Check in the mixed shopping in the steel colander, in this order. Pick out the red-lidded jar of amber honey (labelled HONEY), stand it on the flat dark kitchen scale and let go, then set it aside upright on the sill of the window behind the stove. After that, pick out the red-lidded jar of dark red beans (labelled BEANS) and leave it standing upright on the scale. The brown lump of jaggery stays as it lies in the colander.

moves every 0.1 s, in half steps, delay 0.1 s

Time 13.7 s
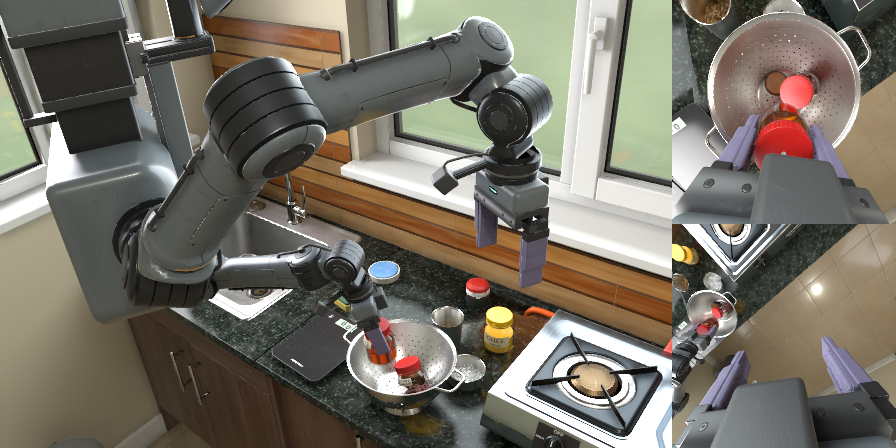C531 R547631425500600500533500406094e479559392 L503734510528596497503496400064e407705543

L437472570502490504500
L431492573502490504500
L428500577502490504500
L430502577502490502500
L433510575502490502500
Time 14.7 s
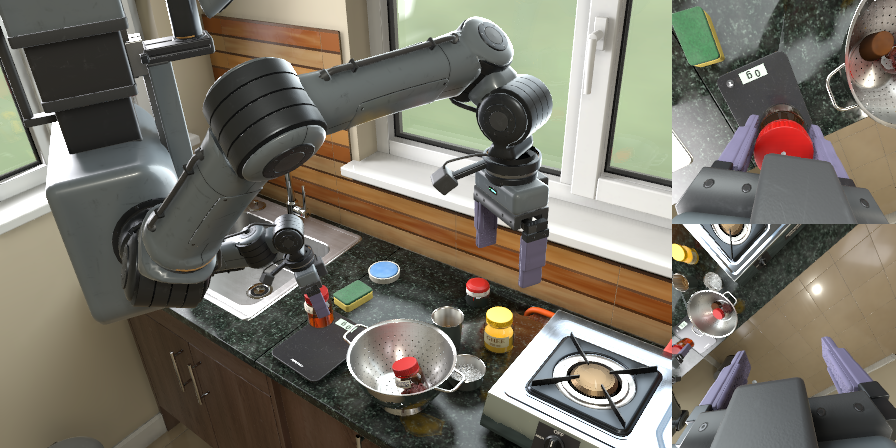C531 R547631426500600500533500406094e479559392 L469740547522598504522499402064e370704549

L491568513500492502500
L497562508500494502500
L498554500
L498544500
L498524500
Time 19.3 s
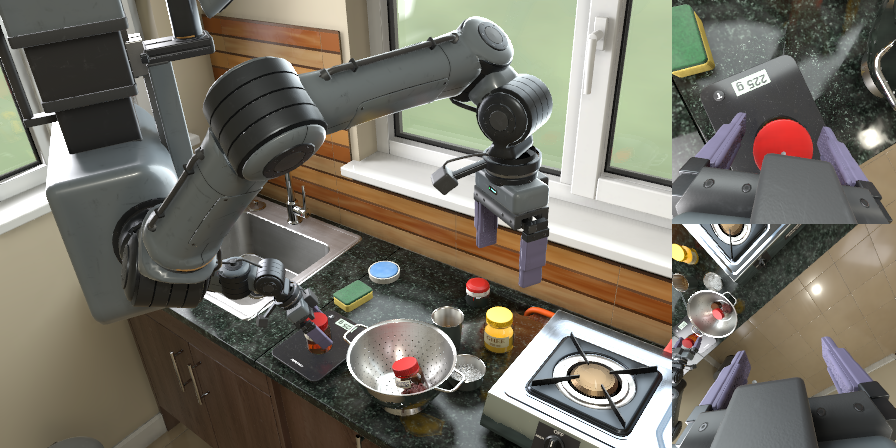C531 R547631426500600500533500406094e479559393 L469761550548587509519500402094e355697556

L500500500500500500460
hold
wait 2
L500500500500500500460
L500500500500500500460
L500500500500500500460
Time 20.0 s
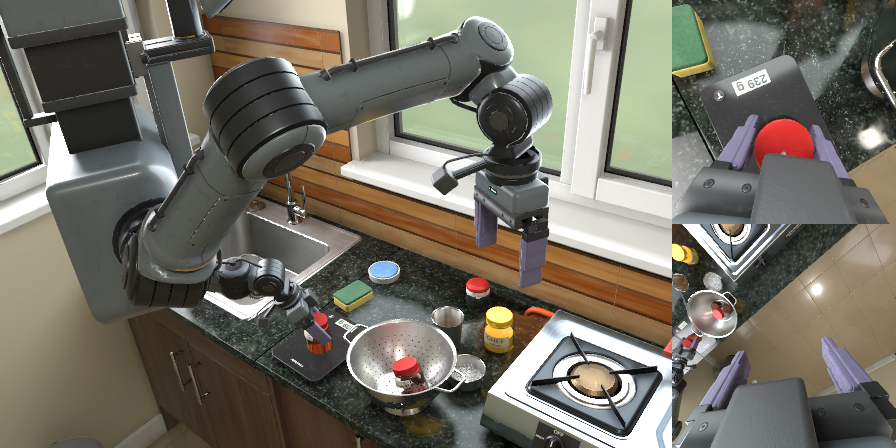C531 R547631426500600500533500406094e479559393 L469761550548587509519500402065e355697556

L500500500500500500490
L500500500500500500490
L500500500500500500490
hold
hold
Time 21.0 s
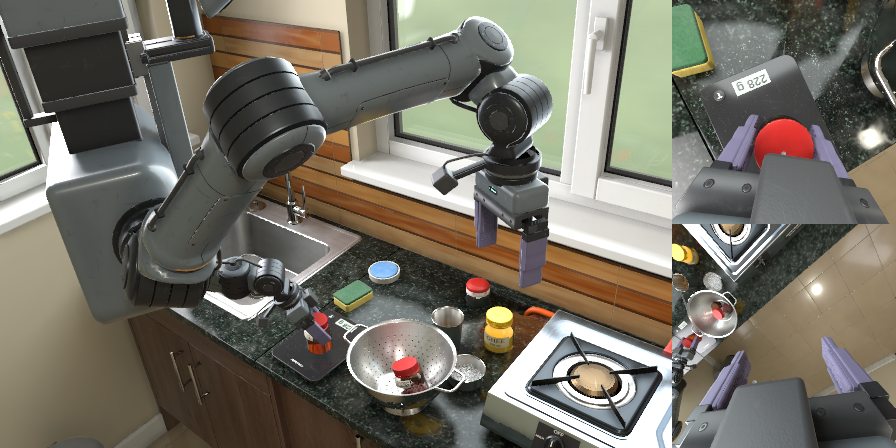C531 R547631426500600500533500406094e479559393 L469760550548588509519500402065e355697556

L517418517500498500500
L525410522500494500500
L536408533500494500500
L547412543500494500500
L554424552500494500500
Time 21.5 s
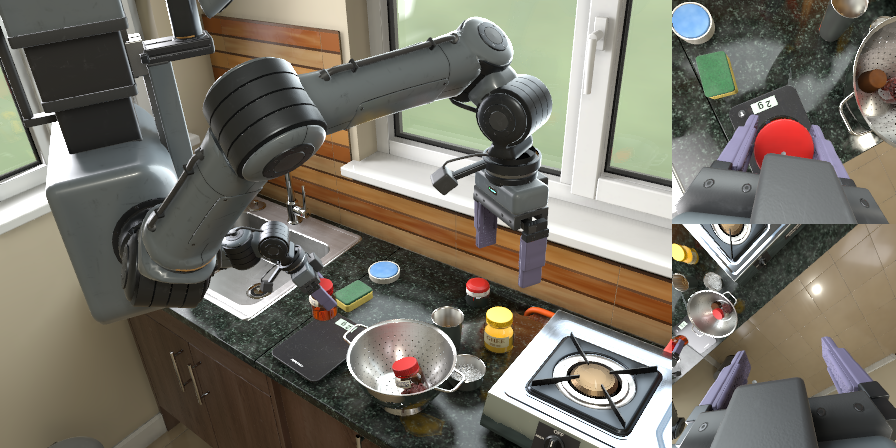C531 R547631426500600500533500406094e479559392 L476737556547588511522500402065e358700552

L562432558502492500500
L568440563502492500500
L569442569500494500500
L570444565500494500500
L570444565500492498500
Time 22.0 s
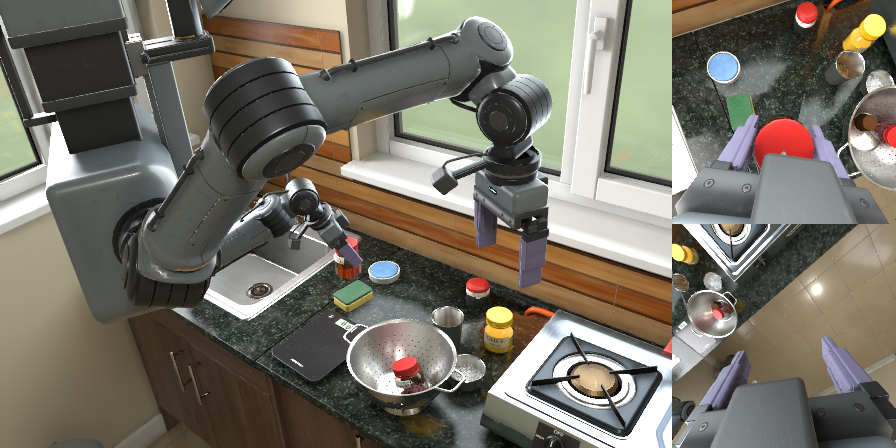C531 R547631426500600500533500406094e479559393 L493720573546588513528500404065e386706539

L567444571502492498500
L568444565500494500500
L570444565500494500500
L569444567500494500500
L569448567502494500500
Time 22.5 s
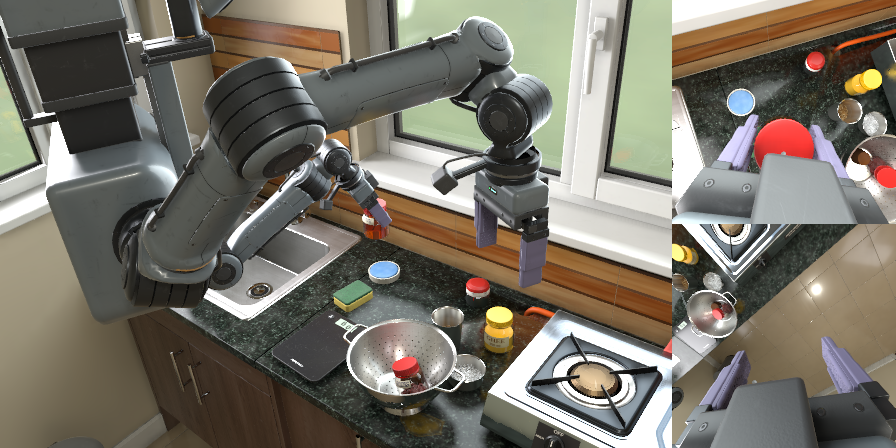C531 R547631426500600500533500406094e479559392 L513705591545588516534500406065e415703548

L571452567502494498500
L571458569500494498500
L573462571500494500500
L575468573500492500500
L575476575500492498500
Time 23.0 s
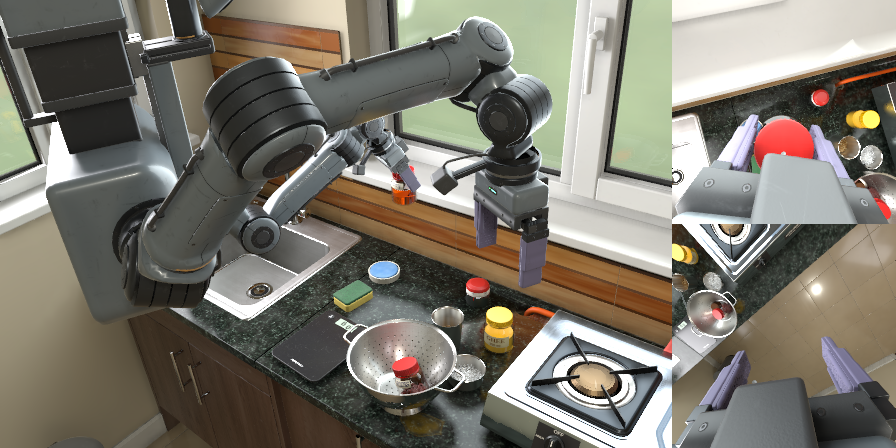C531 R547631425500600500533500406094e479559393 L533693611544588519539500408065e437690562

L577486574502494498500
L577492574502494500500
L573496571500494500500
L566502565500494498500
L553518552
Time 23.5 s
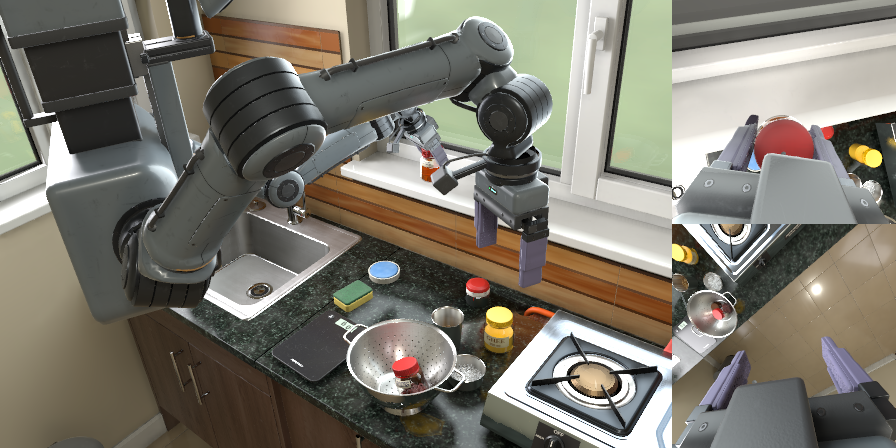C531 R547631426500600500533500406094e479559393 L554690631543588521545500411065e453669576

L540532537502496498500
L523544522
L509546511
L502530502500500500500
hold
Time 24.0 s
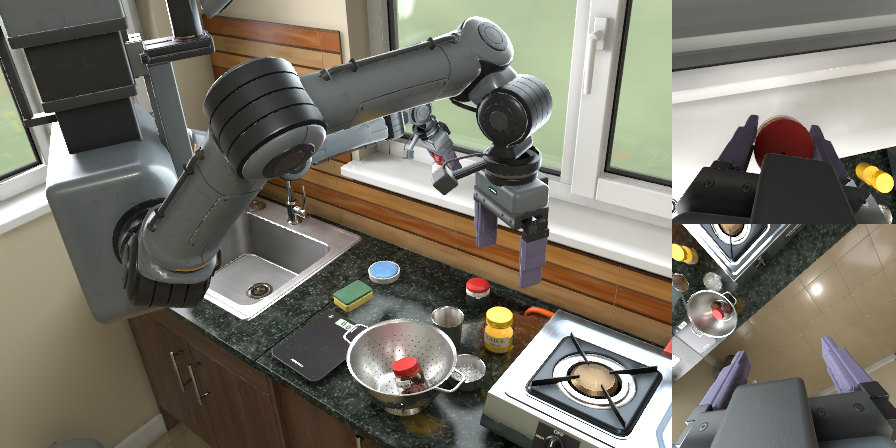C531 R547631426500600500533500406094e479559393 L561700638543587523547500412065e459654581

hold
L500502500
L500506500
L500508500
L500510500
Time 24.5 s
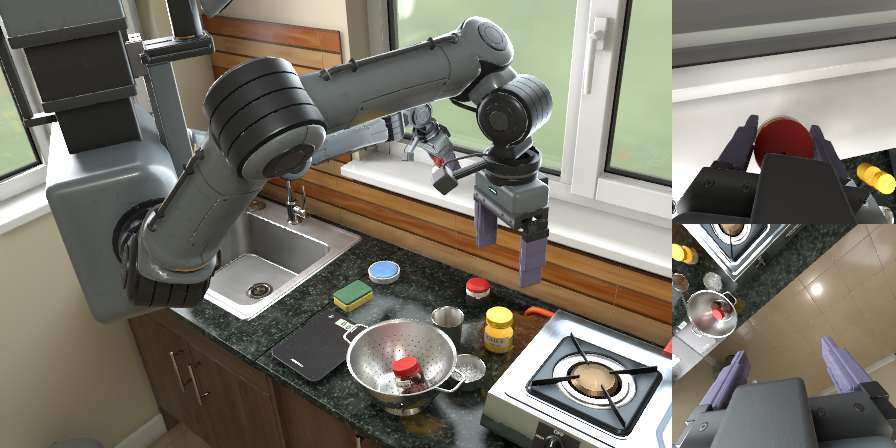C531 R547631426500600500533500406094e479559393 L561701638543587523547500412065e459654581

L500512500
L500512500
L500498500
hold
hold
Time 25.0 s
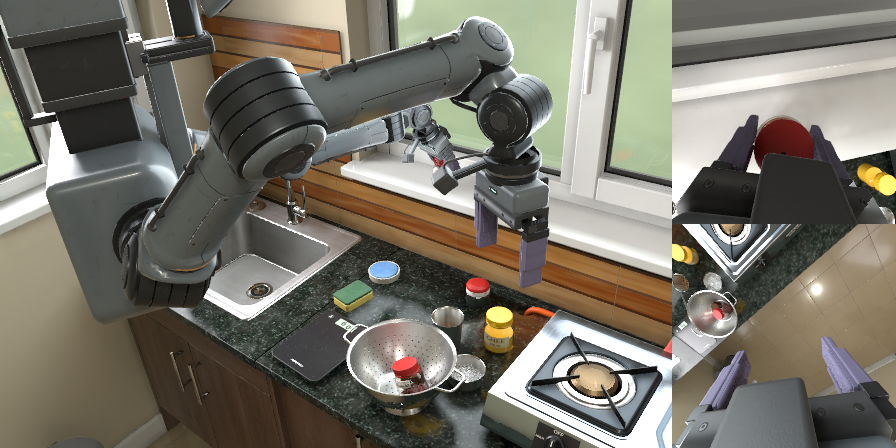C531 R547631426500600500533500406094e479559392 L561702638543587523547500412065e459654581

L500498500
hold
hold
L502500500500500500529
hold
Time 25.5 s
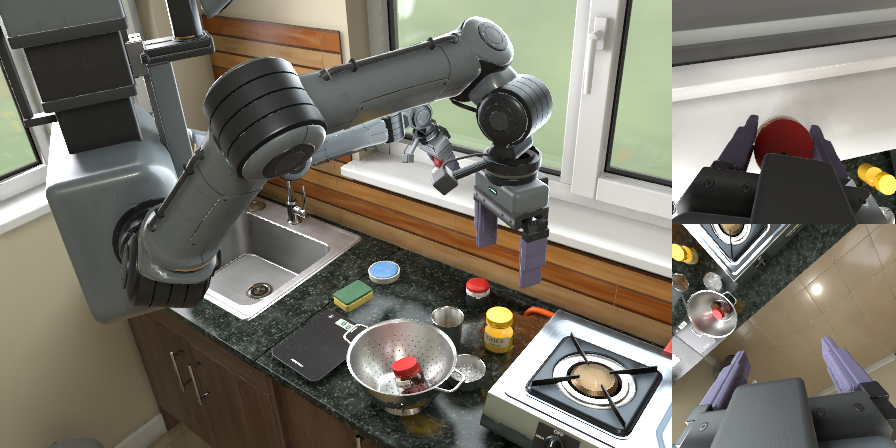C531 R547631426500600500533500406094e479559393 L561702638543587523547500412065e459654581

L500500500
hold
hold
hold
hold
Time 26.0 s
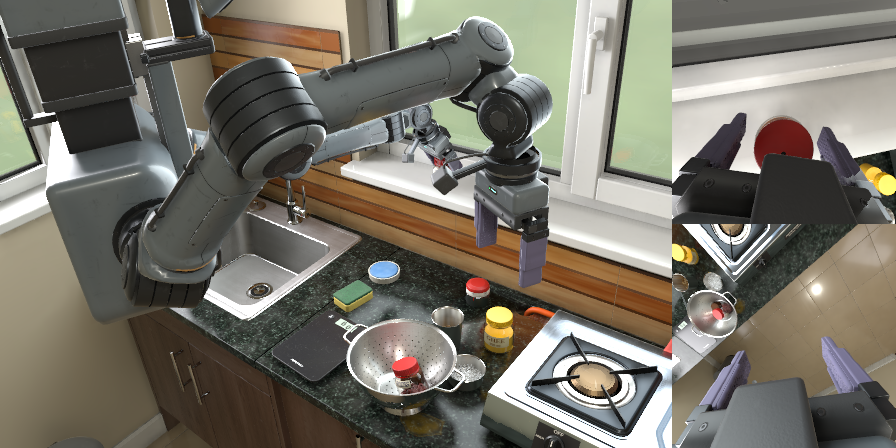C531 R547631426500600500533500406094e479559393 L561702638543587523547500412094e459654581

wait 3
L486470493
L471440482
L460432467498498500500
L455434451
L457454427496496502500
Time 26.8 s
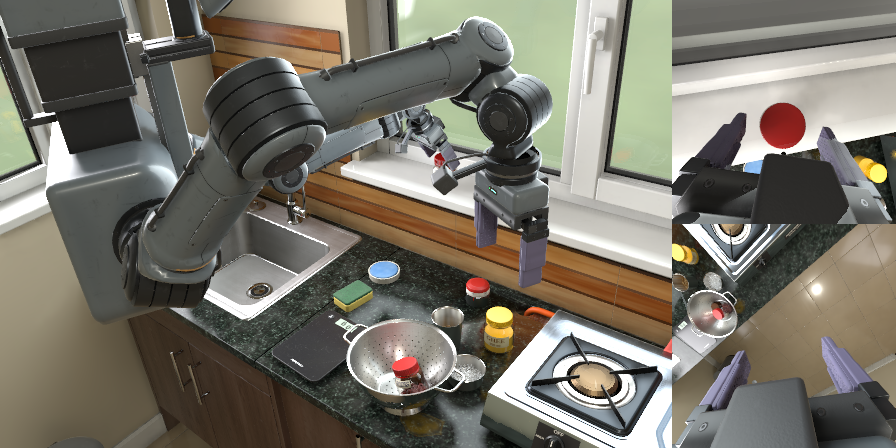C531 R547631426500600500533500406094e479559393 L556691634543587523548500412094e455663578

L461478405492494501500
L465494395492494499500
L465500395492494499500
L465506395492492501500
L465510393492492501492
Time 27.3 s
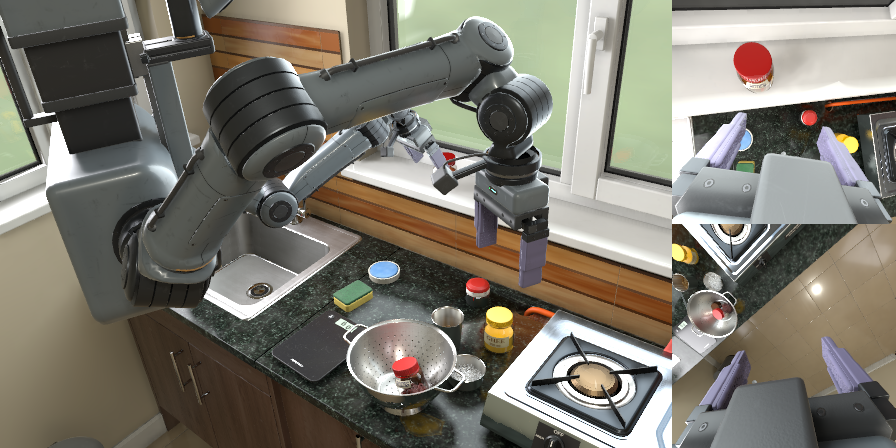C531 R547631425500600500533500406094e479559393 L545685610542588520552495415094e448679568

L465514393492494501500
L465520395492494501500
L465526397490494501500
L463530397490494499500
L465534399492494499500
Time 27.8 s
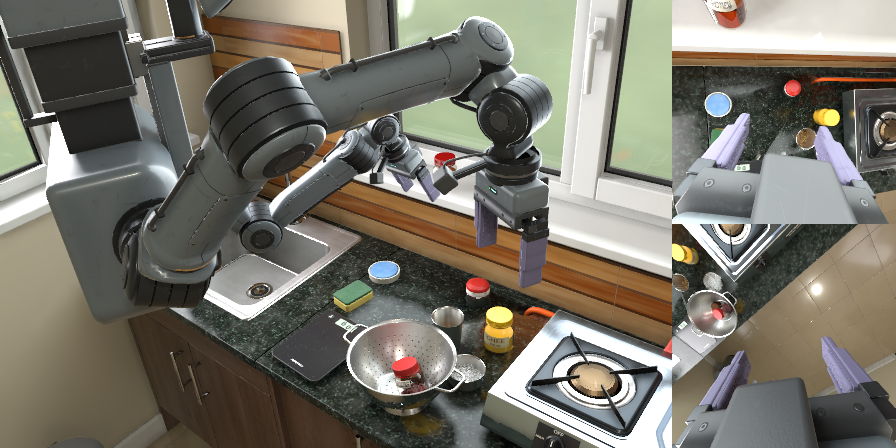C531 R547631426500600500533500406094e479559393 L535689581541590516558489419086e438689561

L465538401492494501500
L465542403492494501500
L465546405492494499500
L464548407492494499500
L464548407492494501500
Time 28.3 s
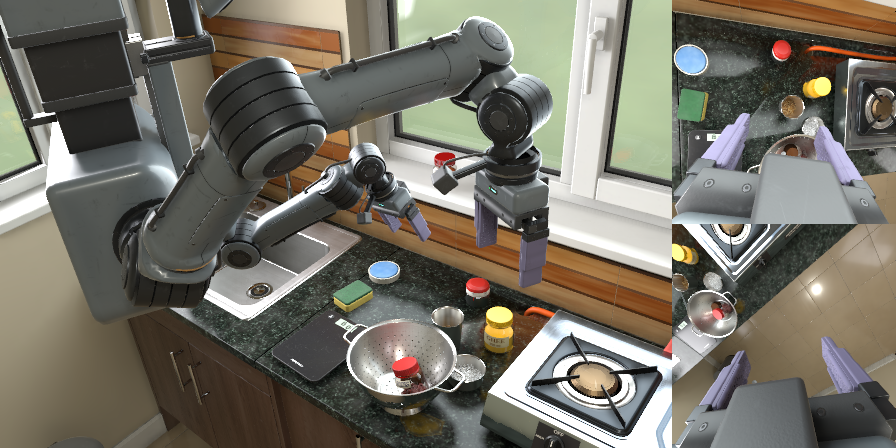C531 R547631426500600500533500406094e479559393 L525700554540591513562483424086e427697557

L464548407492494501500
L466548407492494499500
L464548407492494499500
L464548409492494499500
L464548409492494499500
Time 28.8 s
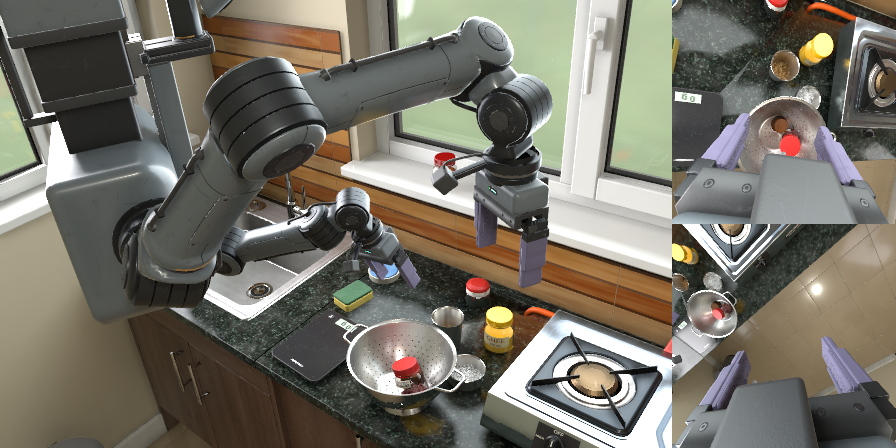C531 R547631426500600500533500406094e479559393 L516713528540591509567478429086e419700557

L468550410492494499500
L478558418492494501500
L489568433492494501500
L503572456492496499500
L515566481
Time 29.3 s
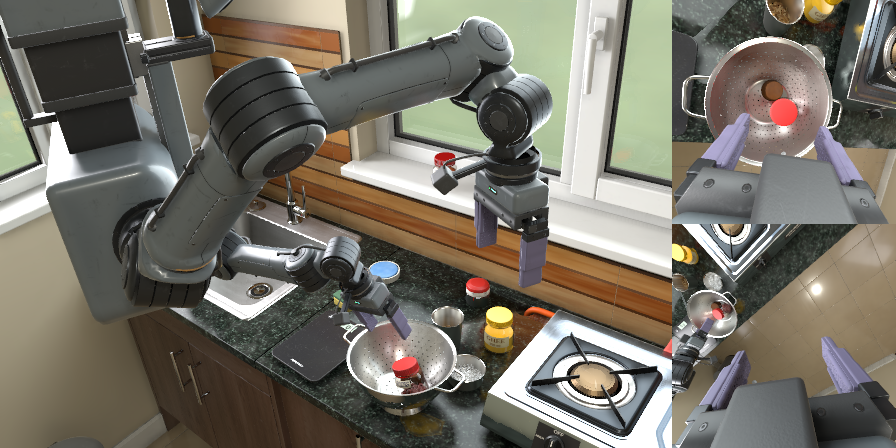C531 R547631426500600500533500406094e479559393 L508729505539592505571473435086e417701554

L512540495
L504512498498500500500
L500500500
hold
L502506502500498500500
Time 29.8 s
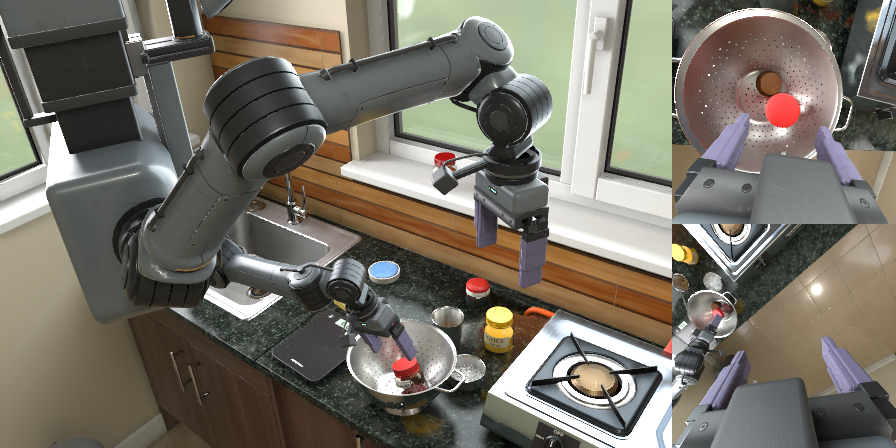C531 R547631426500600500533500406094e479559393 L510738502539592503572471437086e415703549

L512534503496492498500
L522562502492486493500
L526570500492484493500
L528564502492486493500
L528554502496490496500
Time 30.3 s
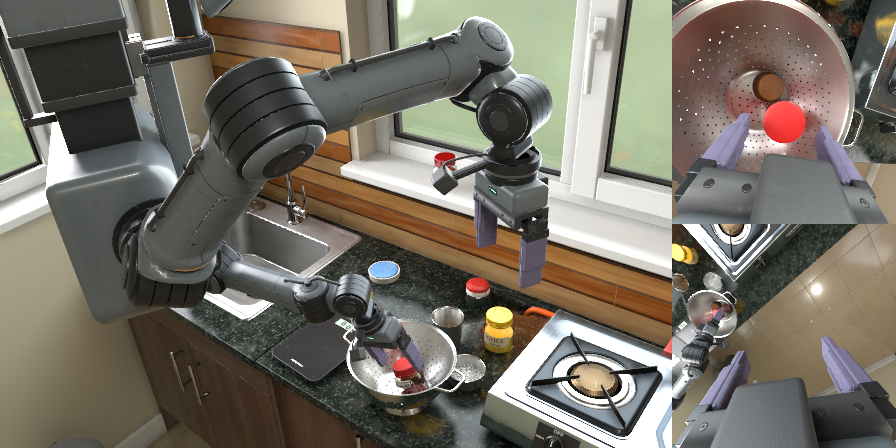C531 R547631426500600500533500406094e479559393 L514749502542591503576466445086e413704544

L520546501
L512526501
hold
L500500500
L500500500498500500460
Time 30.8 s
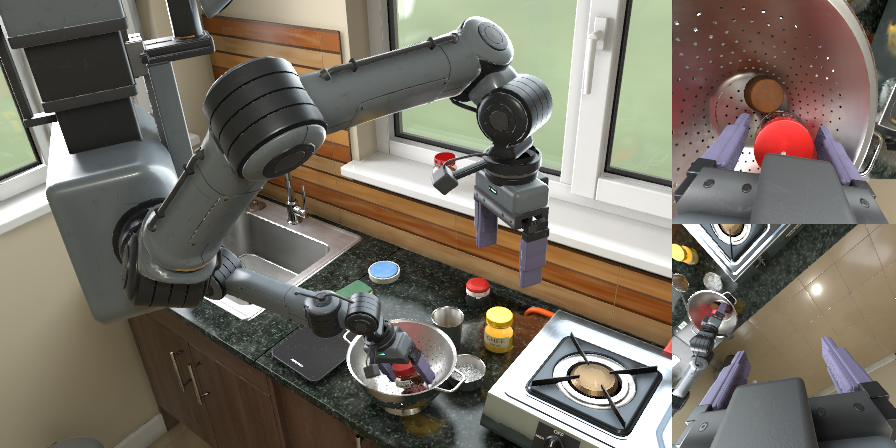C531 R547631426500600500533500406094e479559393 L519759503543590503578464449086e415703539

L500500500498500500460
L500500500500500500460
hold
hold
L500500500500500500460
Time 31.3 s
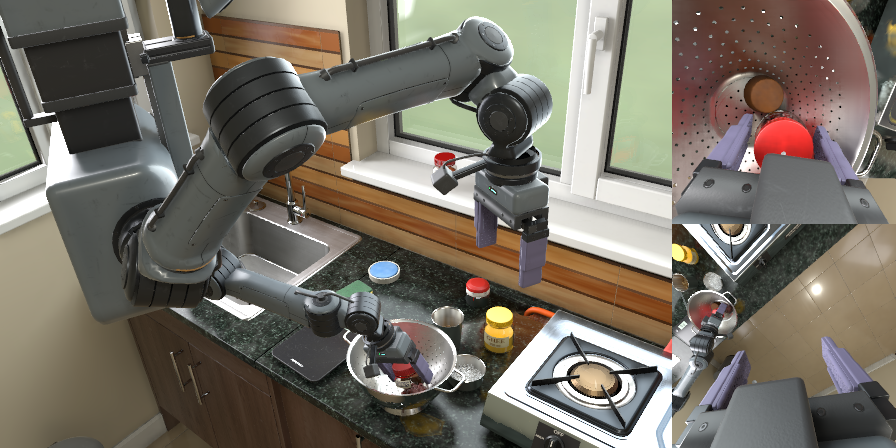C531 R547631426500600500533500406094e479559393 L519759503543590502578464449071e414703539

L500500500500500500490
L500500500500500500490
L500500500500500500490
hold
hold
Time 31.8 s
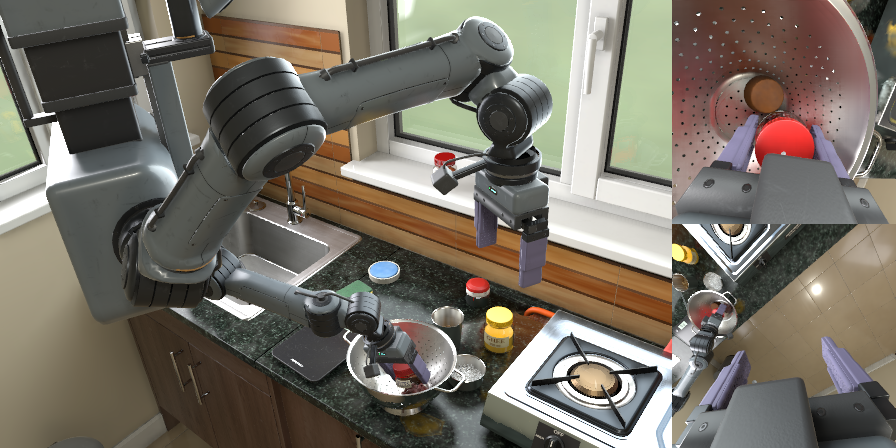C531 R547631426500600500533500406094e479559393 L519759503543590502578464449065e414703539

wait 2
L500474500
L500446500
L502428500502500500500
L500422502504500502500
L493412508506502504500
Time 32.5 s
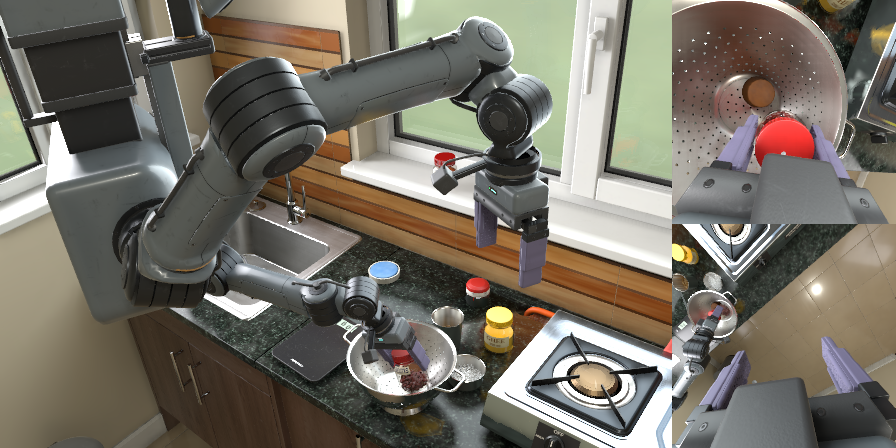C531 R547631426500600500533500406094e479559393 L519747503543590503578464449065e416703542

L485410517508502507500
L463426538510500507500
L442450556510500507500
L427476567509502509500
L423494571509502509500
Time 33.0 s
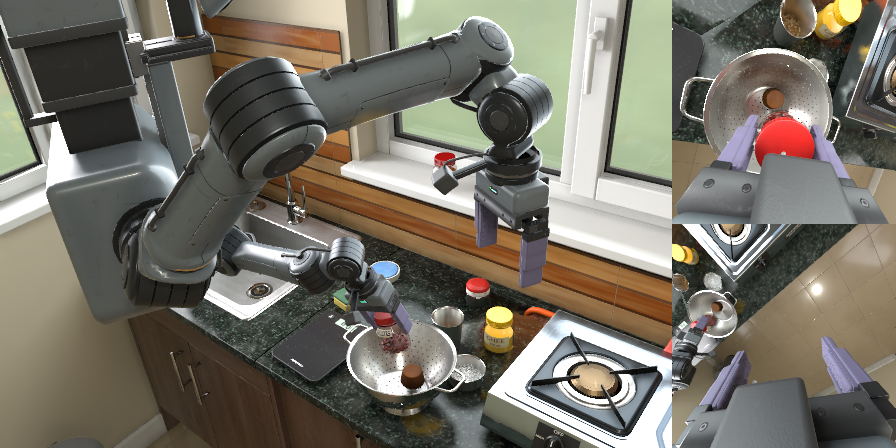C531 R547631426500600500533500406094e479559392 L509728512538592510579473445065e420700556

L423500573512502507500e443496572
L421502575512500507500e439492570
L421502575509500509500e439486568
L423504573509502509500
L425512571510502507500
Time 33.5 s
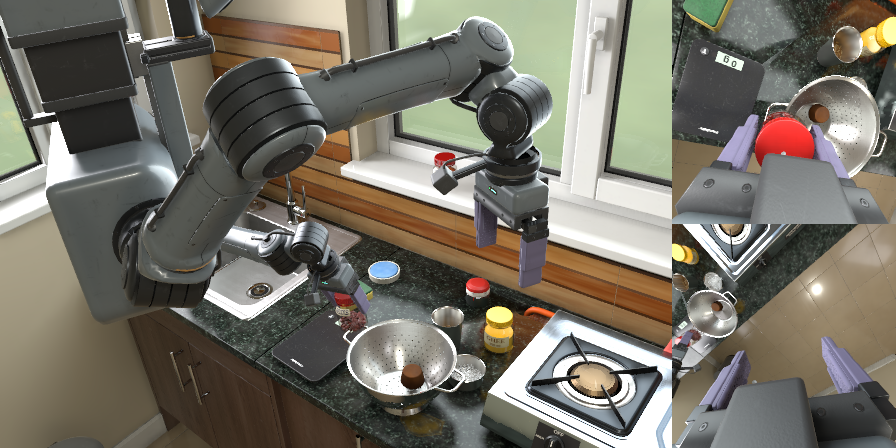C531 R547631426500600500533500406094e479559392 L487728532532593518580483442065e405698576

L425526569510502507500
L434546561510500507500
L446562552510500507500
L463574536510502507500
L476576522510502507500
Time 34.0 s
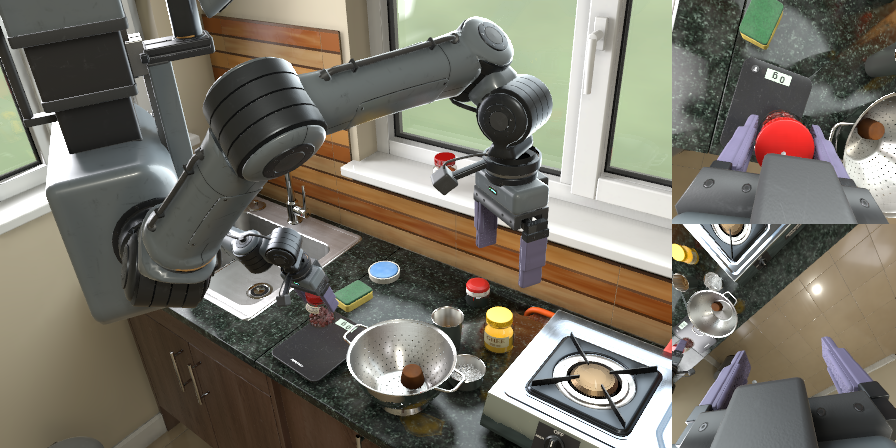C531 R547631426500600500533500406094e479559392 L470740549527593526580494440065e386692589

L487570511508500505500
L496562506506500504500
L498554500
L498546498
L498526500
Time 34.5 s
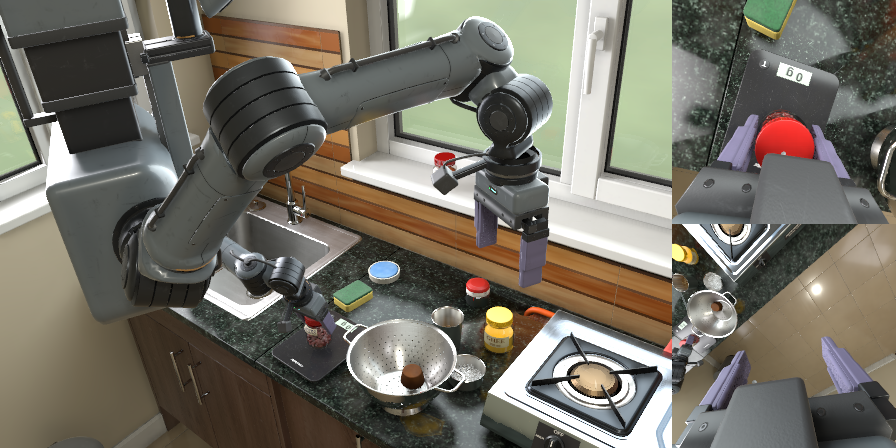C531 R547631426500600500533500406094e479559392 L467758551523592531580500439065e385693588

hold
hold
hold
hold
hold
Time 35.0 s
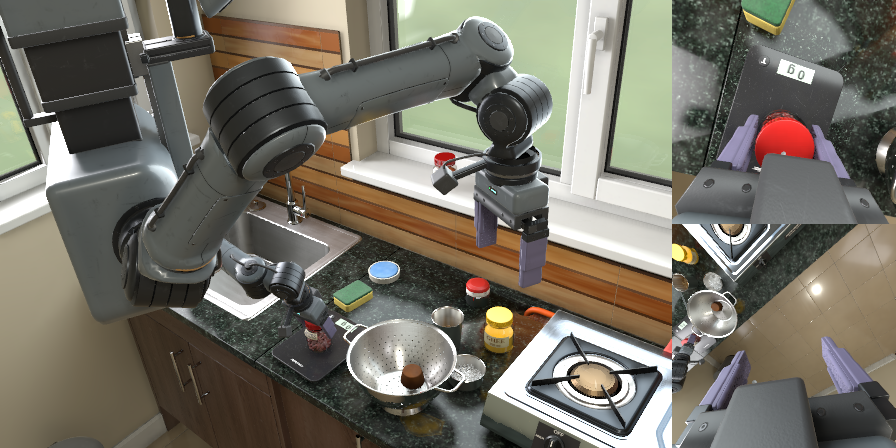C531 R547631426500600500533500406094e479559392 L467760551523592530579500439065e384693587

L502500500
L502506500
L500510500
L498510500
L500500500
hold
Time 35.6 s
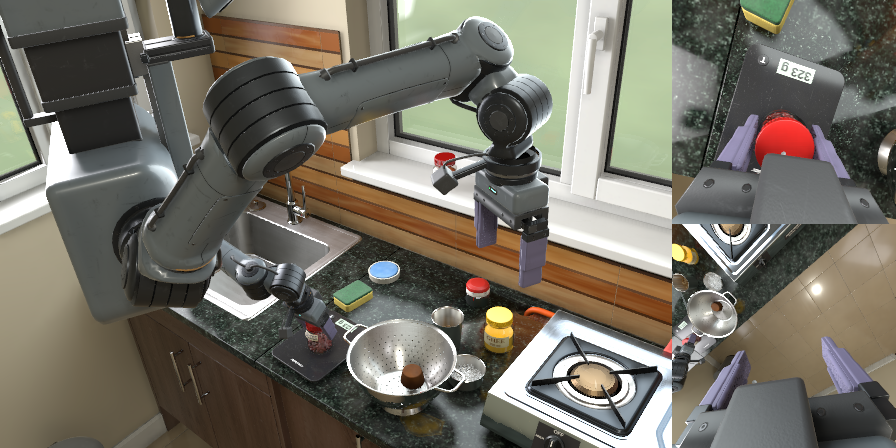C531 R547631426500600500533500406094e479559392 L467761551523592530579500439065e384694586

hold
hold
hold
hold
L500500500500500500529
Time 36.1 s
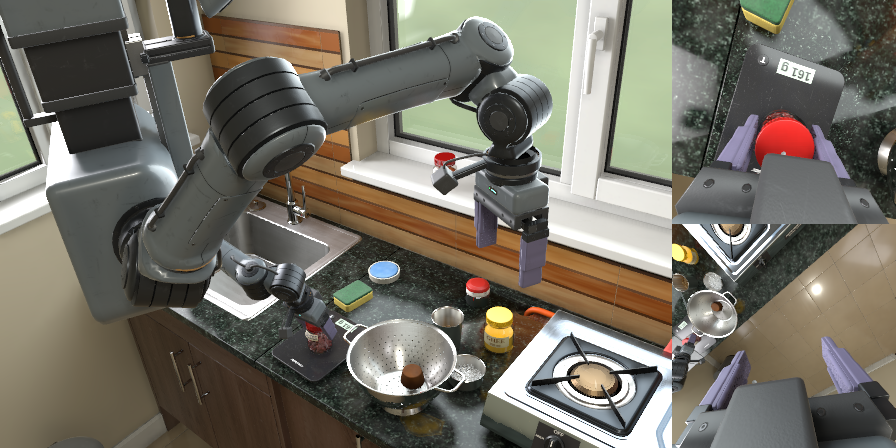C531 R547631426500600500533500406094e479559392 L467761551523592530579500439065e384694586

hold
hold
hold
hold
hold
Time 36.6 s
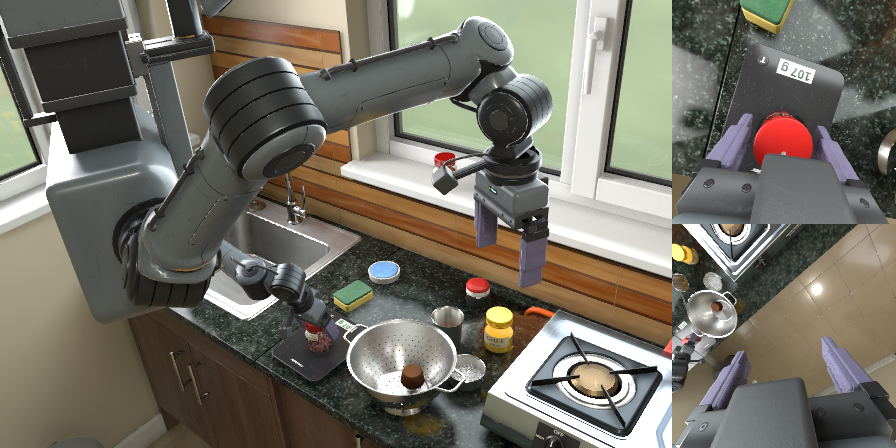C531 R547631426500600500533500406094e479559392 L467761551523592530579500439087e384694586

hold
L494480494
L489452487
L489428485
L489416487
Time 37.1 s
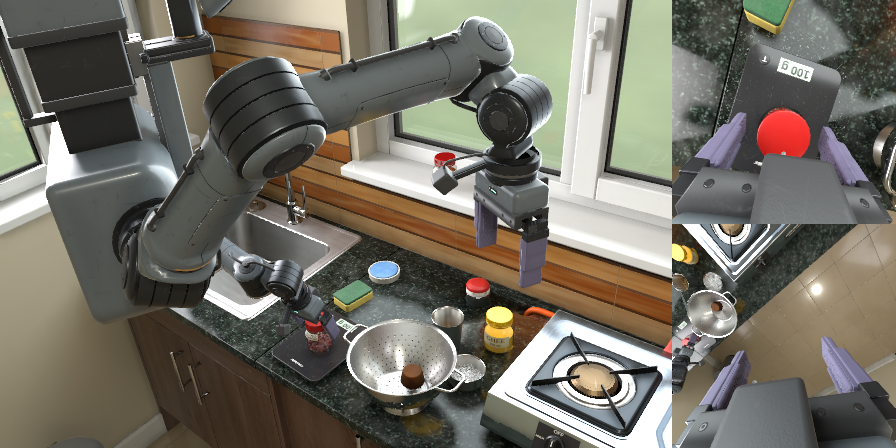C531 R547631425500600500533500406094e479559392 L466756550523592530579500439094e386692590

L494412494
L502410502
L507412509
L511416513
L509440513
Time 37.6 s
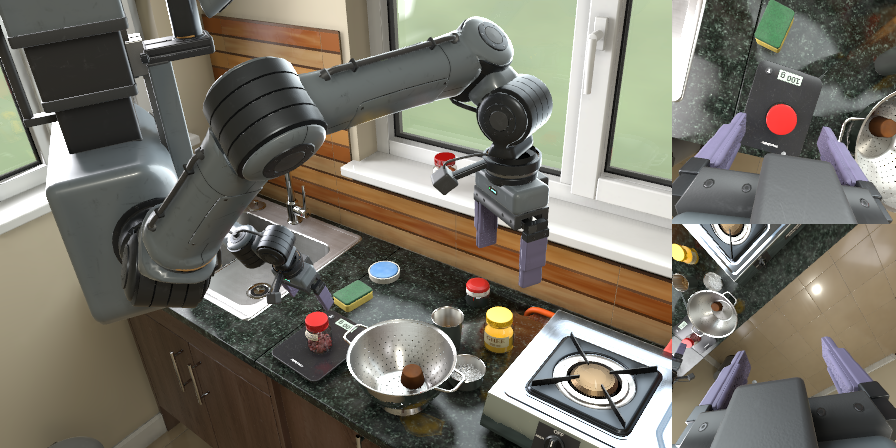C531 R547631426500600500533500406094e479559392 L465732549523592530579500439094e391687596

L504474506
L500496500
hold
hold
hold
